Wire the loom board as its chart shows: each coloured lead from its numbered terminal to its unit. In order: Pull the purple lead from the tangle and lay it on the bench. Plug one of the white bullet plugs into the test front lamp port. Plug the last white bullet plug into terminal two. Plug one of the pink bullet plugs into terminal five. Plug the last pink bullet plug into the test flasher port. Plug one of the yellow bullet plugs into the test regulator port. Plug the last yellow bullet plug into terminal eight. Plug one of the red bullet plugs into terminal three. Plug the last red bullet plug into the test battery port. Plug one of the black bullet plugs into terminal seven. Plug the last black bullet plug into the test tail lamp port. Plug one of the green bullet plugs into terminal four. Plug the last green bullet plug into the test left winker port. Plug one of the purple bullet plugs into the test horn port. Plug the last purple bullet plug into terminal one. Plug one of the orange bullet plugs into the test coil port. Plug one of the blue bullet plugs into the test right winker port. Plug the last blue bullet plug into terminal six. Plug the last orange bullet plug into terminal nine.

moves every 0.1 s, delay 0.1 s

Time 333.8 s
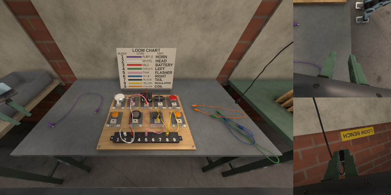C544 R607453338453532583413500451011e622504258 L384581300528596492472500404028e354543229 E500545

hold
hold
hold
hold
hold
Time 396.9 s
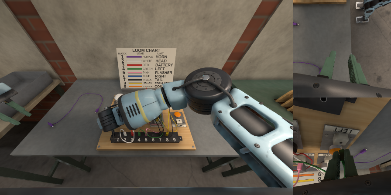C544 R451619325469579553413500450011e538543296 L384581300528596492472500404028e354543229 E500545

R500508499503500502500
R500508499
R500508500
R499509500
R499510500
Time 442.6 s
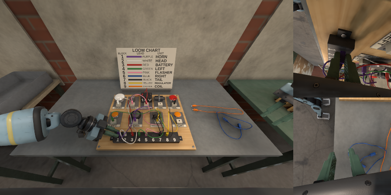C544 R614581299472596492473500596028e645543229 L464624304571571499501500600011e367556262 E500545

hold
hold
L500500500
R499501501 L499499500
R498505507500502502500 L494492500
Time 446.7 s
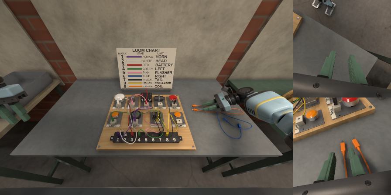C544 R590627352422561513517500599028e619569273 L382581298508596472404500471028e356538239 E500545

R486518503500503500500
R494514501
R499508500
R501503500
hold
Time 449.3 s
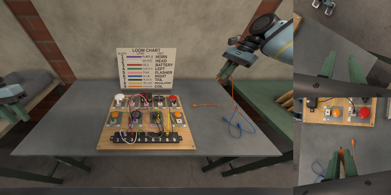C544 R592567354469595489466500594011e609530284 L382581298508596472404500471028e356538239 E500545

R512439505510480481500
R512439503511479482500e482462494
R511438501513479483500
R510439498514480484500
R510439495515480486500
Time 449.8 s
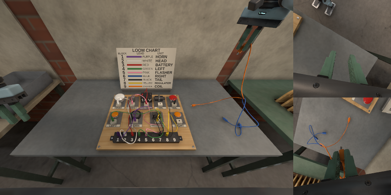C544 R598534356505600505434500575011e598510283 L382581298508596472404500471028e356538239 E500545

R509438493516480487500
R508437490517480488500e515475472
R507437487518480489500e517478469
R507437484519480491500e520483468
R507437483519480492500e518487470
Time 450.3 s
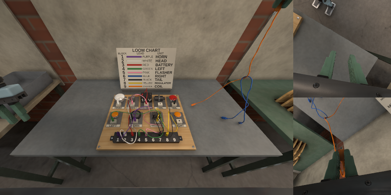C544 R603501352520590539411500546011e605497269 L382581298508596472404500471028e356538239 E500545

R506436481520480494500e516492476 L500499500
R504438481520480495500e514499484
R503443482518483497500e509501491
R503452484515486498500e504498494
R502467490511490499500
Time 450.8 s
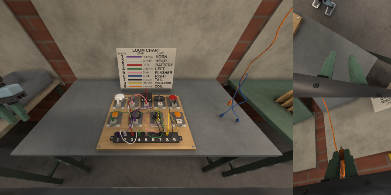C544 R606467342508568573401500511011e612493259 L382581298508596472404500471028e356538239 E500545

R501478494508493500500
R500489497
R500497499501499500500
hold
hold
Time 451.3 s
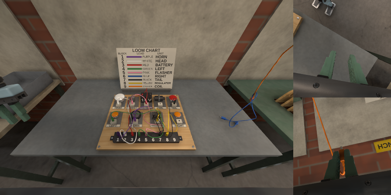C544 R606457339500558581400500500011e613492257 L382581298508596472404500471028e356538239 E500545

hold
hold
hold
hold
hold
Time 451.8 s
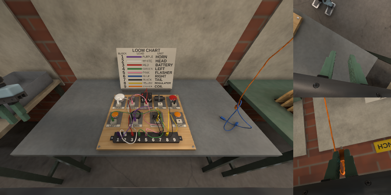C544 R606457339500558581400500500011e613492257 L382581298508596472404500471028e356538239 E500545

hold
hold
hold
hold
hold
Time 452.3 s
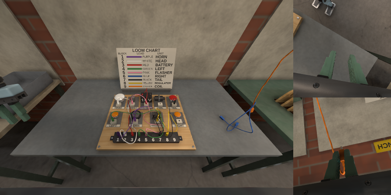C544 R606457339500558581400500500011e613492257 L382581298508596472404500471028e356538239 E500545

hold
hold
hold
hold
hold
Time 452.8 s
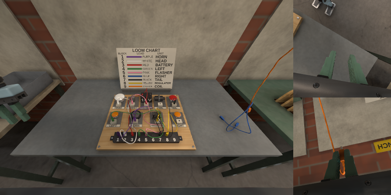C544 R606457339500558581400500500011e613492257 L382581298508596472404500471028e356538239 E500545

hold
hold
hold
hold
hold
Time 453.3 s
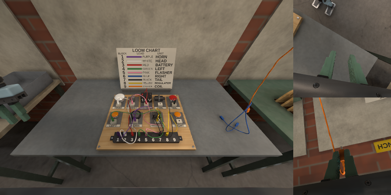C544 R606457339500558581400500500011e613492257 L382581298508596472404500471028e356538239 E500545

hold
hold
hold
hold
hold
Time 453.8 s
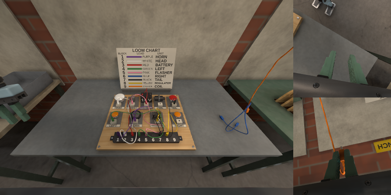C544 R606457339500558581400500500011e613492257 L382581298508596472404500471028e356538239 E500545

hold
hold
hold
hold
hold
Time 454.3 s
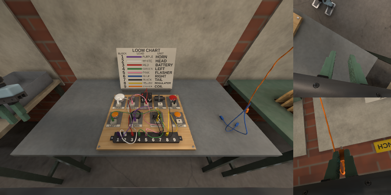C544 R606457339500558581400500500011e613492257 L382581298508596472404500471028e356538239 E500545

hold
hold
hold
R500548484484500500500
R500582473472500500500
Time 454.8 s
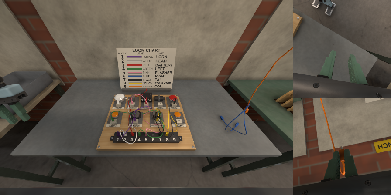C544 R606457339500558581400500500011e613492257 L382581298508596472404500471028e356538239 E500545

R503527494493500500500
R501458516516499500500
R496486502504500500500
R497544482483501499500e513514497
R503514497496500500500e505503497
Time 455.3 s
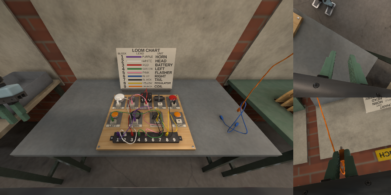C544 R606468335500567574400500500011e618498258 L382581298508596472404500471028e357538240 E500545

R504456517516499501500
R498486503504500500500
R496545482483501499500
R502514497496500500500e505505499
R504449520519499500500e484481500
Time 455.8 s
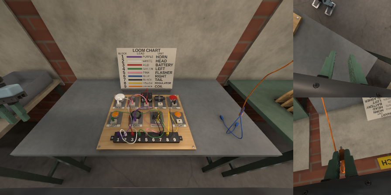C544 R606475333501573568400500501011e620500257 L383581298509596472404500471028e357538240 E500545

R499443518520500500500
R496476507
hold
R503501501501500500500
hold
